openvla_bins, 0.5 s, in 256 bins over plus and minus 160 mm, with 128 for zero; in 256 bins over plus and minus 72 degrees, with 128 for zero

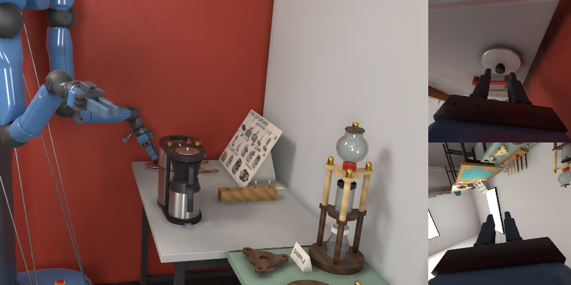R -283 -84 1354, 76 41 -50, 60 -18 78, 23. L -280 62 2358, 44 86 26, -1 -28 96, 38. Base. Camera 781, 7 -96 -28

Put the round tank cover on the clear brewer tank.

128 128 128 128 128 128 63 128 143 132 127 128 129 102 128 128 128
